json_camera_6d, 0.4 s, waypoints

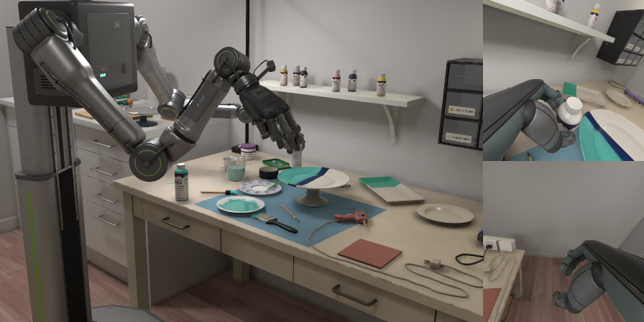R 111 -42 1284, 34 89 30, 41 15 -90, 44, tips 17 25 148, 28 87 149, 7 87 149, -12 48 78, -25 47 71. L 221 -54 2099, 44 81 -39, -82 18 -54, 40, tips 18 -22 149, 30 -78 149, 7 -81 150, -12 -51 66, -26 -50 60. Camera 682, 0 -96 -27
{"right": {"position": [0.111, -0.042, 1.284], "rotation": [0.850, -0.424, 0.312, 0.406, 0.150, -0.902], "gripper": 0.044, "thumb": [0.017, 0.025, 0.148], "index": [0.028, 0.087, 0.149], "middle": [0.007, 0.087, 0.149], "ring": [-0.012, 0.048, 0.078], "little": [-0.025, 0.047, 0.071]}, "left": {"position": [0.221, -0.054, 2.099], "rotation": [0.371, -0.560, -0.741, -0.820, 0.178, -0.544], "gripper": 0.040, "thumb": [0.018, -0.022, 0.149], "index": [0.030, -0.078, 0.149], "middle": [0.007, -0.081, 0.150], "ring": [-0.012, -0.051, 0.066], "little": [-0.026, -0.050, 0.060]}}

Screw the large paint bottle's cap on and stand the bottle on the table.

{"right": {"position": [0.111, -0.041, 1.284], "rotation": [0.850, -0.425, 0.311, 0.406, 0.151, -0.901], "gripper": 0.044, "thumb": [0.017, 0.025, 0.148], "index": [0.028, 0.087, 0.149], "middle": [0.007, 0.087, 0.149], "ring": [-0.012, 0.049, 0.078], "little": [-0.025, 0.047, 0.071]}, "left": {"position": [0.220, 0.017, 2.121], "rotation": [0.377, -0.560, -0.738, -0.815, 0.179, -0.552], "gripper": 0.025, "thumb": [0.022, -0.072, 0.131], "index": [0.026, -0.056, 0.141], "middle": [0.006, -0.057, 0.140], "ring": [-0.012, -0.052, 0.066], "little": [-0.025, -0.049, 0.061]}}
